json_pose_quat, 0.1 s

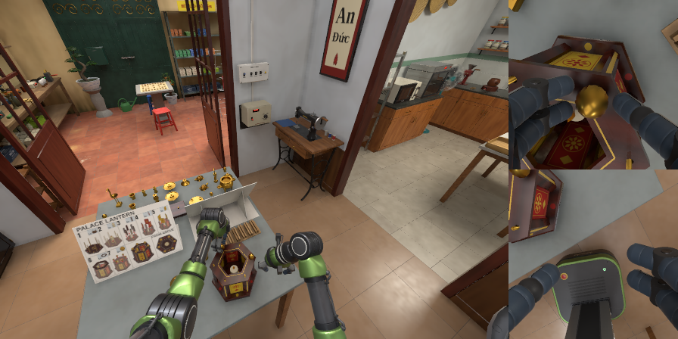R 463 -128 1096, 17 -2 -99, -9 -100 0, 53, tips 0 -36 145, 12 35 146, -12 34 146. L 649 88 986, -20 9 -98, 89 -41 -21, 31, tips 0 24 146, 12 -23 146, -12 -24 147. Base. Head -6 38. Camera 120 -10 1841, 78 -9 -62, -11 -99 0
{"right": {"position": [0.463, -0.128, 1.096], "rotation": [0.006, 0.995, -0.046, 0.085], "gripper": 0.053, "thumb": [0.000, -0.036, 0.145], "index": [0.012, 0.035, 0.146], "middle": [-0.012, 0.034, 0.146]}, "left": {"position": [0.649, 0.088, 0.986], "rotation": [0.089, -0.838, -0.534, 0.060], "gripper": 0.031, "thumb": [0.000, 0.024, 0.146], "index": [0.012, -0.023, 0.146], "middle": [-0.012, -0.024, 0.147]}, "base": [0.000, 0.000, 0.000], "head": [-0.110, 0.660]}

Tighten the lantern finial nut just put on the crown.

{"right": {"index": [0.012, 0.035, 0.147], "middle": [-0.012, 0.035, 0.146]}, "left": {"position": [0.649, 0.086, 0.986], "rotation": [0.086, -0.830, -0.548, 0.059], "thumb": [0.000, 0.025, 0.146], "index": [0.012, -0.024, 0.146]}}
